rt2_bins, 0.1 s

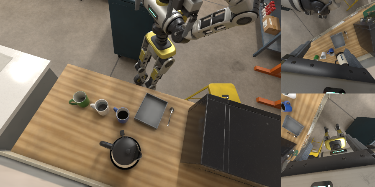R 277 33 487, 0 0 -100, 0 -100 0, 110. L 194 285 518, 1 0 -100, -1 100 0, 110. Camera 598 642 912, -27 -33 -90, -88 47 9

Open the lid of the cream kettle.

0 128 128 128 128 128 128 0 137 137 121 130 120 138 21
